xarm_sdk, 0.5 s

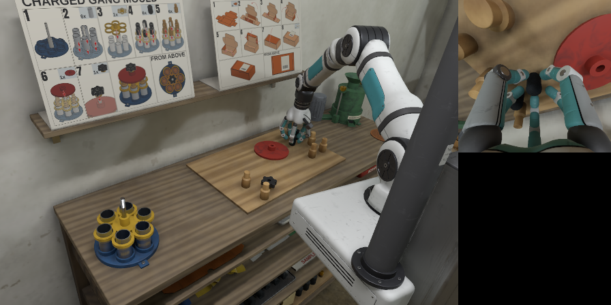R 711 -201 49, 10 -2 -99, 90 44 8, 43, tips 0 -29 147, 27 -9 147, 17 23 147, -17 24 146, -27 -9 147. Base. Camera -305 629 723, 76 -40 -52, -42 -90 7
arm.set_servo_cartesian([710.5, -200.9, 48.7, 175.2, 3.5, 115.8])
arm.set_gripper_position(229)
arm.move_thumb(0.0, -29.3, 146.6)
arm.move_index(27.4, -9.0, 146.6)
arm.move_middle(17.0, 23.4, 146.7)
arm.move_ring(-17.5, 24.0, 146.5)
arm.move_little(-27.5, -8.7, 146.9)
base.move(0.0, 0.0, 0.0)

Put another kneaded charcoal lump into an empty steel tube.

arm.set_servo_cartesian([711.5, -200.8, 47.7, 175.2, 3.5, 115.7])
arm.set_gripper_position(59)
arm.move_thumb(0.0, -19.8, 146.7)
arm.move_index(18.7, -5.6, 146.8)
arm.move_middle(11.9, 15.3, 146.9)
arm.move_ring(-9.4, 12.1, 146.7)
arm.move_little(-17.2, -5.3, 147.2)
base.move(-0.1, -0.1, 0.0)
